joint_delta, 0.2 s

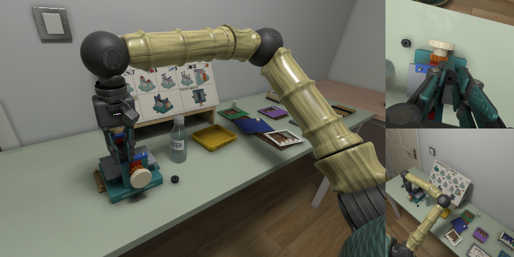R joints 134 38 65 103 -56 -88 -81, 680 -130 154, 0 0 -100, 68 73 0, 21. Torso joints 394. Base. Camera 395 201 458, 25 -83 -49, -95 -32 5

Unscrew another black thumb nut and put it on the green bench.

R465511547499476475241491 B500500500
